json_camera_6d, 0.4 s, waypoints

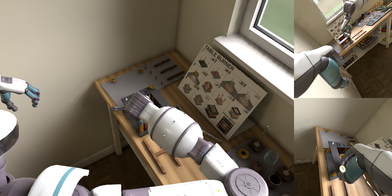R -26 90 1208, 1 67 74, 17 -73 66, 27, tips 21 34 153, 34 81 154, 9 81 154. L -518 30 1104, 1 66 75, -93 28 -23, 58, tips 21 -19 153, 30 -97 154, 6 -97 155. Base. Camera 1100, 0 -66 -75
{"right": {"position": [-0.026, 0.090, 1.208], "rotation": [-0.985, -0.121, 0.126, 0.174, -0.732, 0.659], "gripper": 0.027, "thumb": [0.021, 0.034, 0.153], "index": [0.034, 0.081, 0.154], "middle": [0.009, 0.081, 0.154]}, "left": {"position": [-0.518, 0.030, 1.104], "rotation": [0.364, 0.701, -0.614, -0.931, 0.280, -0.233], "gripper": 0.058, "thumb": [0.021, -0.019, 0.153], "index": [0.030, -0.097, 0.154], "middle": [0.006, -0.097, 0.155]}, "base": [0.000, 0.000, 0.000]}

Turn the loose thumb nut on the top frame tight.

{"right": {"position": [-0.026, 0.089, 1.210], "rotation": [-0.896, 0.330, -0.297, -0.444, -0.672, 0.592], "gripper": 0.028, "thumb": [0.021, 0.034, 0.153], "index": [0.034, 0.082, 0.154], "middle": [0.009, 0.082, 0.154]}, "left": {"position": [-0.519, 0.029, 1.106], "rotation": [0.364, 0.700, -0.614, -0.931, 0.279, -0.234], "gripper": 0.058, "thumb": [0.022, -0.019, 0.153], "index": [0.030, -0.098, 0.155], "middle": [0.006, -0.097, 0.154]}, "base": [0.000, 0.000, 0.000]}
